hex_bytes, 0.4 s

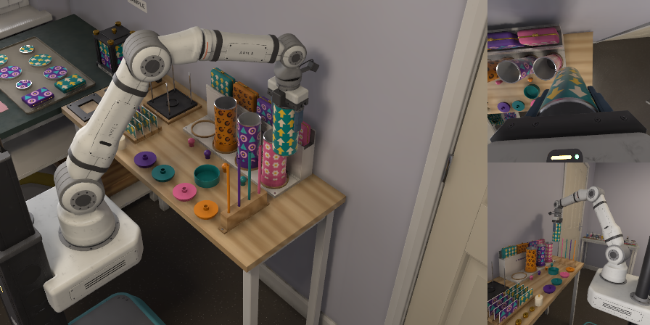R 121 1059 1390, 1 100 0, 67 -1 -74, 73. Base. Camera 1359, 0 66 75, 100 0 0

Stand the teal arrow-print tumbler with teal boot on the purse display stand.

5824148928008008006DB800800800
